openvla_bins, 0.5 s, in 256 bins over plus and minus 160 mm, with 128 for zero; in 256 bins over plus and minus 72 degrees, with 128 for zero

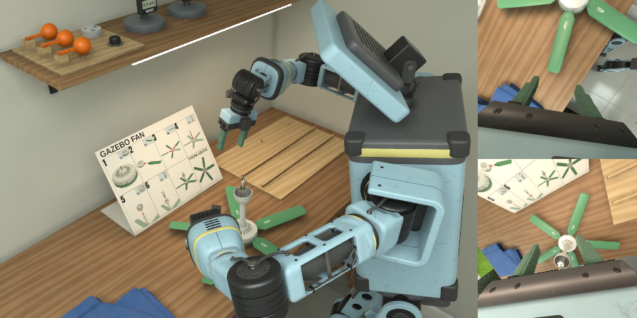R -26 -46 1488, -25 82 52, 76 -17 63, 71. L -75 274 1279, -1 58 81, 91 34 -23, 69. Base. Camera 1098, 0 -82 -57

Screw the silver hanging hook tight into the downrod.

done
